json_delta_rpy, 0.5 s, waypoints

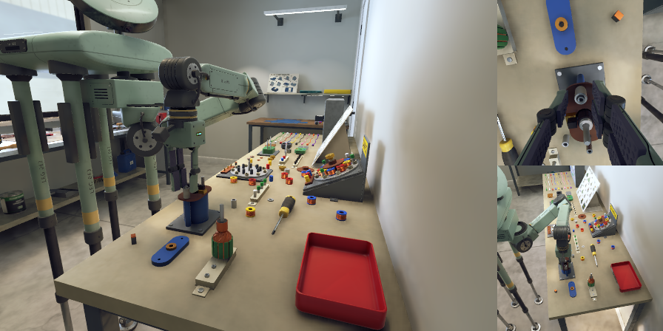R 497 -167 120, 0 0 -100, -100 7 0, 30. Base. Camera 872 -671 331, -38 89 -26, 92 39 1

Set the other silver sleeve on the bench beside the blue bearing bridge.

{"arm": {"position": {"x": -0.1, "y": 0.6, "z": -10.4}, "rotation": {"roll": 0.0, "pitch": -0.1, "yaw": 0.0}}, "base": {"forward": -0.5, "left": 0.0, "turn_left": 0.0}}
